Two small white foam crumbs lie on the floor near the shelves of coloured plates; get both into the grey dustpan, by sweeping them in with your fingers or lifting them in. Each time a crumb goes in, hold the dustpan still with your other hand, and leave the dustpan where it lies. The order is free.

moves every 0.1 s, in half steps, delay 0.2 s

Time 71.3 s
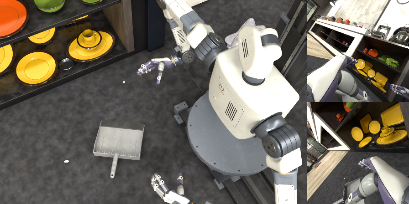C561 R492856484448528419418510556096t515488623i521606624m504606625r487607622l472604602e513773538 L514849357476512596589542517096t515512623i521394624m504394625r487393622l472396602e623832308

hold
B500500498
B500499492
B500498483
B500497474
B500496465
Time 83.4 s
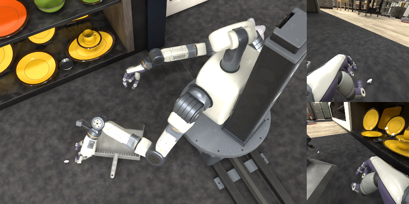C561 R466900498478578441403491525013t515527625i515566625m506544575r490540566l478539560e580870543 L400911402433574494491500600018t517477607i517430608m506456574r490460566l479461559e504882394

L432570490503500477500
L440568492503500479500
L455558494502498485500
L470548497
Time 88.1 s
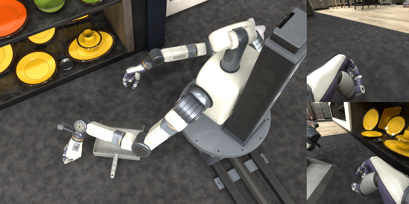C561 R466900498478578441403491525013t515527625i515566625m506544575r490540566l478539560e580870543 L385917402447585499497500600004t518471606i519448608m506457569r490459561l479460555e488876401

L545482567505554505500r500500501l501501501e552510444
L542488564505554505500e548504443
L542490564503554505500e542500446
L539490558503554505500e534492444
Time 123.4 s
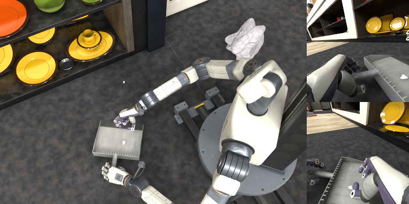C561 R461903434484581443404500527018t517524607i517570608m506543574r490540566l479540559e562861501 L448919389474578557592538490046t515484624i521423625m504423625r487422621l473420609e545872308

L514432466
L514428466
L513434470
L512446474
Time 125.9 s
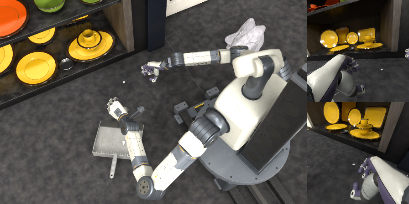C561 R492903516457581459431500572018t517524607i517570608m506543574r490540566l479540559e613861522 L457897472507578562575538445046t515484624i521423625m504423625r487422621l473420609e494859350

B508499453
B506500464
B504500477
B502500490
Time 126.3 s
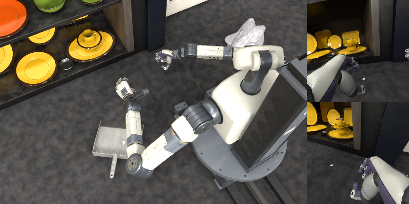C561 R508903536451581467444500583018t517524607i517570608m506543574r490540566l479540559e629861522 L467898499517578560564538433046t515484624i521423625m504423625r487422621l473420609e483859372

hold
hold
Li500499500 B500500500
Lt500506501i499492501m500510495r501505499l500501500
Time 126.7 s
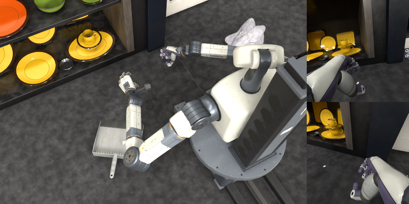C561 R513903541450581469447500585018t517524607i517570608m506543574r490540566l479540559e633861522 L470897505520578560561538431046t515484624i521423625m504423625r487422621l473420609e481859378

Lt500516501i497482501m501523482r501521490l502514498
Lt500524500i495476499m502531464r502534470l505535485
Lt500522498i495480497m502524460r502532455l506540463
Lt500514497m501511468r502517457l505525456
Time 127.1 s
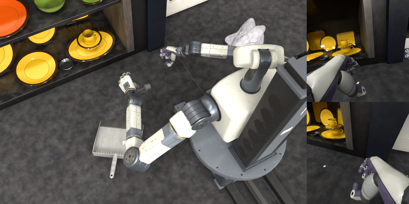C561 R513903541450581469447500585018t517524607i517570608m506543574r490540566l479540559e633861522 L470897505520578560561538431054t515494626i519410627m505440614r488436616l474428608e481859378

Lr501505478l501507470
Lm500500493l500500488
Lt500501500r500500498
Ri500500501 Lr500500498l501500498
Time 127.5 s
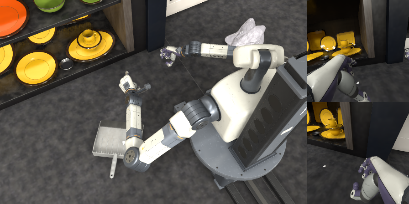C561 R513903541450581469447500585018t517524607i517570608m506543574r490540566l479540559e633861522 L470897505520578560561538431070t515512623i515396624m506457576r490461570l479461564e481859378

Rt501497505i499505507
Rt501486515i498517516 Lr500500498l500500498
Rt501474517i498529515 Ll500500498
Rt499469511i500529508
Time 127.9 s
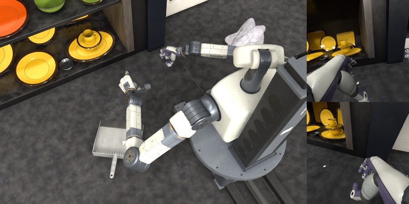C561 R513903541450581469447500585021t517523609i516573613m506543574r490540566l479540559e633861522 L470897505520578560561538431071t515512623i515396624m506457574r490461568l479462562e481859378

Rt498477502 Lr500499499
Rt498488499i501507499 Ll500499499
Rt498496499
hold
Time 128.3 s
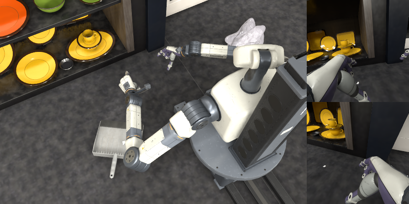C561 R513903541450581469447500585068t517491624i515604624m506543574r490540566l479540559e633861522 L470897505520578560561538431071t515512623i515396624m506457574r490460567l479462560e481859378

R499500494500498500500t499511501i499488502 L496502501500498498500t500494501i500507501
R494498477503492503500t500512501 L481512498498488490500t500489501i500512501
R487496456506484507500t500513501i500487501 L465524498498478482500t500487501i500512500
R481494441509476510500t500511500i500489500 L457530500496470476500t500489498
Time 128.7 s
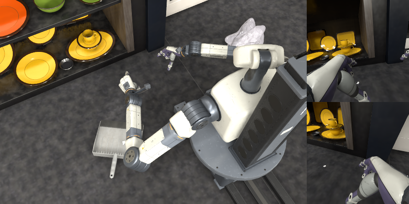C561 R513903540450581469447500585063t515494624i515599625m506543574r490540566l479540559e633861522 L469898505520578560562537431065t515509624i515401626m506457574r490460566l479461560e481859378

R478492435509472512500t500512500i500490500 L457526502496468474500t500489492i500508489
R478492433509468512500t500512500i500489500 L461522501496468474500t500487484i500512482
R480492435509468512500t500511500i500489500 L463524501496468474500t501489485i501511484
R481492441507474511500t500510500i500489500 L461524501494468475500t501489489i501509491
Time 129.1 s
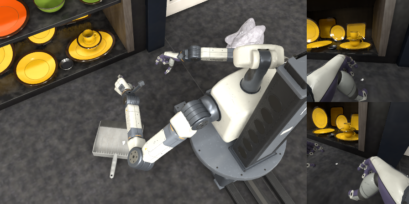C561 R509902529450579465434491575041t515509625i515585626m506543574r490540566l479540559e633862521 L461903506520576562580524444042t516493620i515415621m506457574r490460566l479461560e485864380

R486496452504482509500t500509500i500488500 L459526502494468477500t500492497i500503500
R491498471503490505500t500509500i500494500 L457526502495470479500t500494498i501506498m500500499r500500499l500500499
R497500488t500508500i500493500 L461526501495474481500t500496499i501505499m500499500r500500499l501500500
Rt501506499i501490498 L473516500497484488500i501505499m500500501r500499500
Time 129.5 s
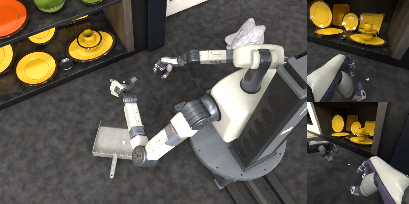C561 R506900518451578461424483562022t515520625i515571626m507543574r490540566l479540559e631861521 L453908506520575563592507462024t516480607i516426609m506457574r490460566l479461560e490870385

Rt500503500i500497500 Lm500500501r500500501l500500501
Rt501508498i501491498m500500499r500500499
Rt499500500i500503500m500500501r499500500 L498500500500500500500t500499500i500503500m500500499
Rt500499500 Lt501493498i501508497m500500497r500500497l500500498
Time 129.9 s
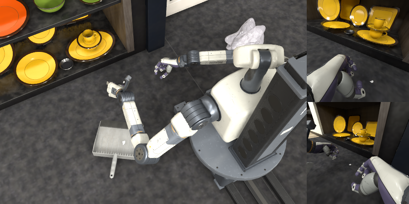C561 R506900517451578461423482562012t515527624i515564625m507543574r490540566l479540559e631861521 L449911506519574564596500471018t517477606i517431607m506456575r490460566l479461560e491872389

Ri499505501r500500501 Lt500498499i500502499m500500499r500500499l501500499
Rl500499500 Lt500500501i499497501m500500501l501500500
Li499495502r500500501
Lr500500501l500500501
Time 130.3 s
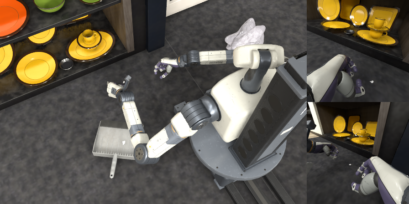C561 R506900517451578461423482562012t515528624i515566625m507544575r490540566l479540559e631861521 L449911506519574564596500471012t517473605i518435606m506457573r490460565l479461559e491872390

L502498501
hold
hold
hold
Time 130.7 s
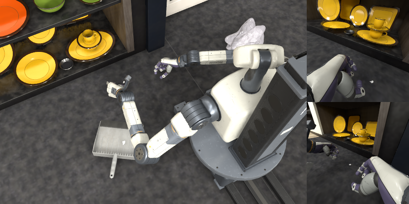C561 R506900517451578461423482562013t515527624i515566625m507544575r490540566l478539559e631861521 L449910506519574564596500471016t517475607i517431608m506456574r490460566l479461560e491872390

L507520519494494501500
L511542538486488503500e527530559
L520562557478482503500
L519566561475480506500
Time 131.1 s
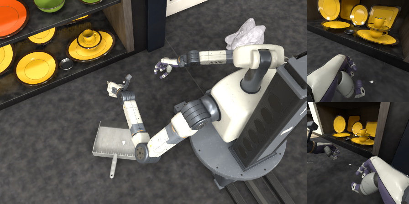C561 R506900517451578461423482562013t515527624i515566625m507544575r490540566l478539559e631861521 L450913508517576563596500473016t517475607i517431608m506456574r490460566l479461560e492873391

L522562556477482506500
L517556545483486504500
L511546530490492502500
L507538519496496501500
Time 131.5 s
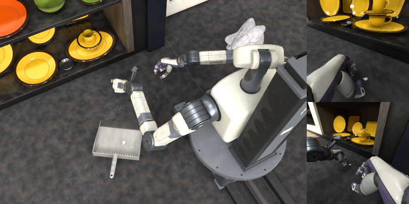C561 R506900517451578461423482562013t515527624i515566625m507544575r490540566l478539559e631861521 L453925519508585552599500485016t517475607i517431608m506456574r490460566l479461560e501880409

L502528508
L501520506
hold
L500504502
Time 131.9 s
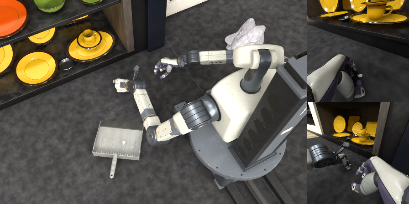C561 R506900517451578461423482562013t515527624i515566625m507544575r490540566l478539559e631861521 L454932522506586550599500488016t517475607i517431608m506456574r490460566l479461560e505881417

L500504500
hold
Lt501501500
L500504502t501495500i501505500
L501502504
L501502504
Li500505500
Li500505500
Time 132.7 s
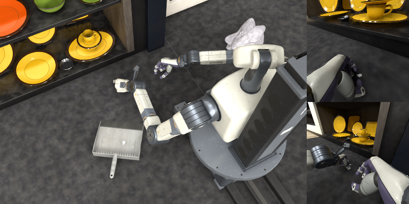C561 R506900517451578461423482562013t515527624i515566625m507543575r490540566l478539559e631861521 L454933523506586550599500488012t518472606i518434608m506456574r490460566l479461560e505881418

Lt499503500i500505500
Li500505500
Li501505500
Li501505500
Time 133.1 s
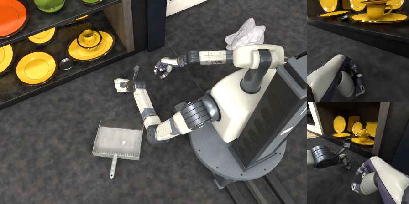C561 R506900517451578461423482562013t515527624i515566625m507544575r490540566l478539559e631861521 L454933523506586550599500488008t518470606i518439608m506457574r490460566l479461560e505881418

Li501505500
Li500505500
Lt500499500i500501499
Lt500497499i500502498m500500498r500500498l500500498
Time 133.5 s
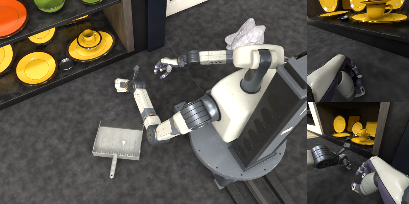C561 R506900517451578461423482562013t515527624i515566625m507544575r490540566l478539559e631861521 L454933523506586550599500488007t517473606i519445608m506457574r490460566l479461560e505881418

Lm500500497r500500497
Lt500497500i500502499m500500497r500500497l501500497
Lm500500497r500500497l501500497
Lt500498500i500501500m500500497r500500497
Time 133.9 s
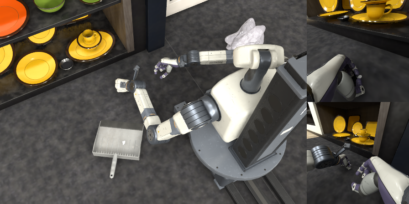C561 R506900517451578461423482562013t515527624i515566625m507544575r490540566l478539559e631861521 L454933523506586550599500488004t518471605i519447607m506456573r490460564l479461558e505881418

Lm500500497l500500498
L500498502t500499500i500502500r500499498l500499499
L500492502
L500486502t500499500
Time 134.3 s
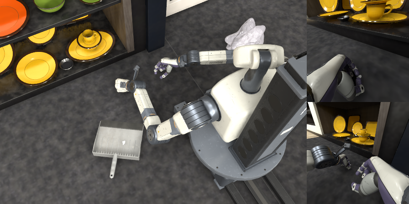C561 R506900517451578461423482562013t515527624i515566625m507544575r490540566l478539559e631861521 L454933523506586550599500488002t518469606i519448607m506456569r490460561l479461555e505881418

L498480500t500498499i500502499
L500480498
L500476500e488494495
L500482500
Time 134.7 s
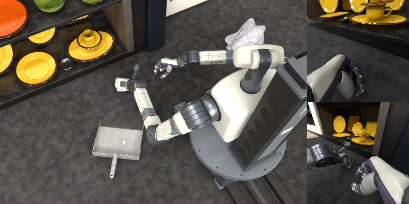C561 R506900517451578461423482562013t515527624i515566625m507543575r490540566l478539559e631861521 L454931523506586550599500488001t518469606i519448607m506456568r490459560l479460555e505881418

L498488500
hold
L500500500
hold
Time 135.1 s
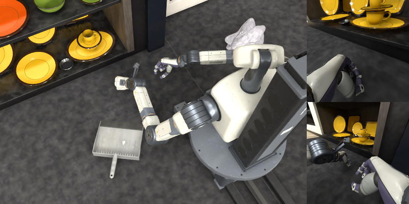C561 R506900517451578461423482562013t515527624i515566625m507544575r490540566l478539559e631861521 L454927523506586550599500488001t518468606i519448607m506456568r490459560l479460555e503880417

L500498500
L500482500r500499500
L500464498t500499499r500500501
L499440488502502500500m500500501l500500501
L497426472508506498500t499500500m500500502r499500502l500501501
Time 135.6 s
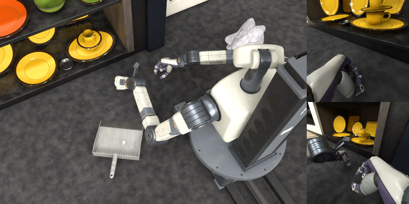C561 R506900517451578461423482562013t515527624i515566625m507543575r490540566l478539559e631861521 L454925523506586550599500488001t518468606i519448607m506456568r490459560l479460555e503880417

L493422448514512497500i500502500l500501502
L493434428517516496500m500500502r500500502
L492446416519518495500e465472381
L492460416517516496500i500501499e469464382
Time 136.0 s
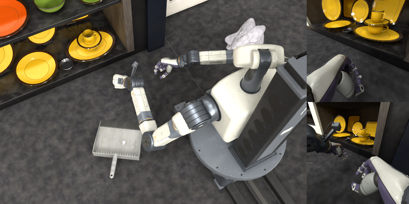C561 R506900517451578461423482562013t515527624i515566625m507543575r490540566l478539559e631861521 L453911516510583555599500483001t517469607i519449608m506457570r490459562l478460556e499879409

L495470427514512497500m500500501e476464403
L497478445510508498500r500500501
L497488470t501500499l500500501
L497496488
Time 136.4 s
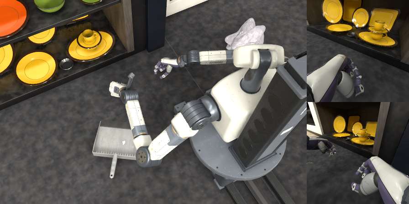C561 R506900517451578461423482562013t515527624i515566625m507544575r490540566l478539559e631861521 L452903501517577562596500474001t517469607i519449608m507457571r490459563l479461557e494873387

Lt501500500m500500501
hold
hold
B498500503
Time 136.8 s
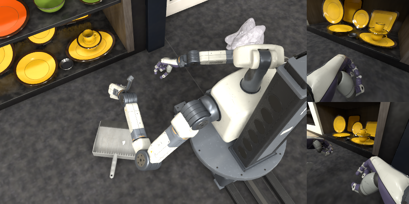C561 R506900517451578461423482562013t515527624i515566625m507544575r490540566l478539559e631861521 L452902498518576563596500473001t518469606i519449608m507457571r490459564l478461558e493871382

B493500514
B486500530
B478500547
B472500560
